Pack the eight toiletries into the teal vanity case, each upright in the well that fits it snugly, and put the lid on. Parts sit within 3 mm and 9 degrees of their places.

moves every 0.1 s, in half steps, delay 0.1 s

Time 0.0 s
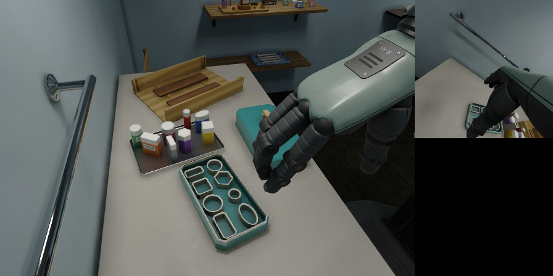C542 R538561304500600500402500482115t519487648i527625649m505626650r484626645e613573336

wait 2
Ri501500500m501500500r500488501
Ri502500500m502500500r500451492
Ri503500500m502500500r502430465
Rm502500500r503442438
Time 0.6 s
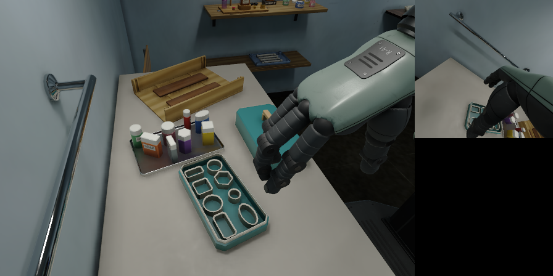C542 R538561304500600500402500482115t519487648i529625649m507626650r483590642e613573336

Rr503474446
hold
hold
hold
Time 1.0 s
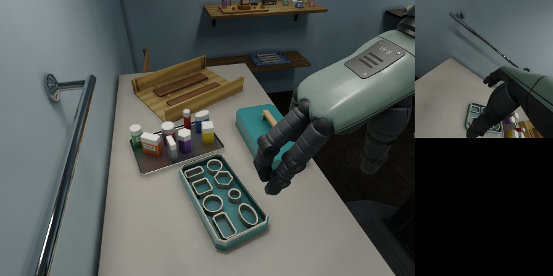C542 R538561304500600500402500482115t519487647i530625649m508626650r486548581e613573336

B504500500
B515500500
B529500500
B540500500
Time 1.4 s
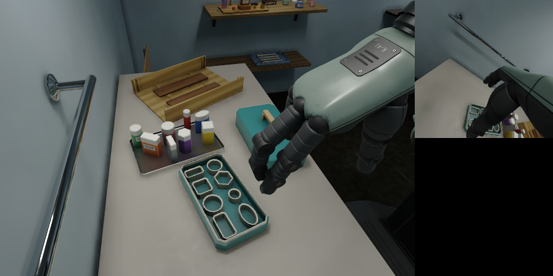C542 R535560303499600500402499482115t519487647i530625649m508626650r486548580e610573335

B546500500
B548500500
B546500500
B538500500
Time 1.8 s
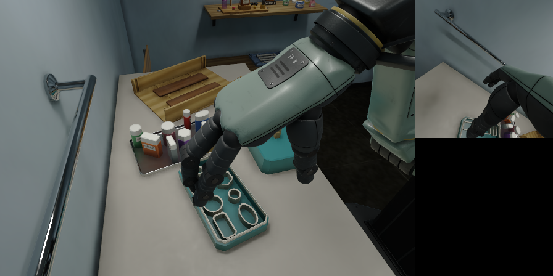C542 R514561299500600500402500482115t519487647i530625649m508626650r486548580e591573332

B527500500
B513500500
hold
hold
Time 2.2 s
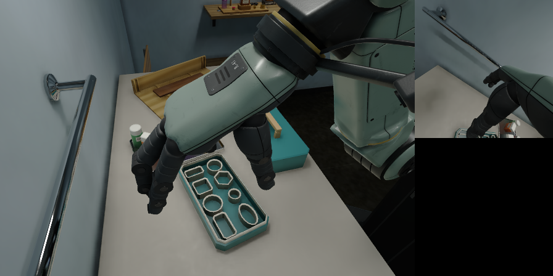C542 R503561297501600500402501482115t519487647i530625649m508626650r486548580e579572329

hold
hold
hold
hold
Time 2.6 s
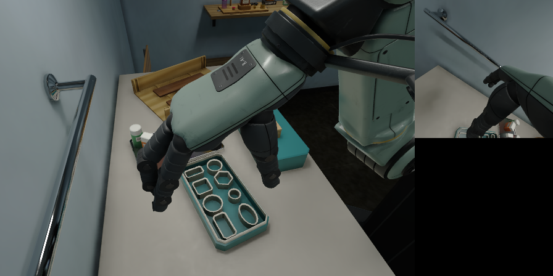C542 R504561298500600500402500482115t519487647i530625649m508626650r486548580e579573330

hold
hold
hold
hold
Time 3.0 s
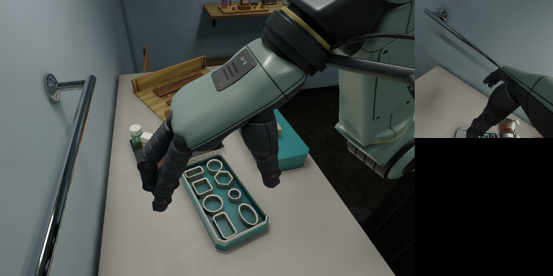C542 R504561298500600500402500482115t519487647i530625649m508626650r486548580e579573330

R500494500e500494500
R502480501e500480500
R502468501e500470500
R500470500e500470500
